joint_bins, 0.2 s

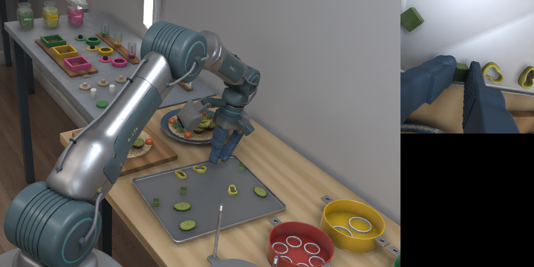R joints -6 51 72 6 67 -65, 656 92 35, -20 8 -98, -91 36 22, 15. Torso joints 167. Base. Camera -392 -594 868, 70 50 -52, 62 -78 9

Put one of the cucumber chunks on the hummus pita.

125 120 127 128 137 132 35 128 128 128 128
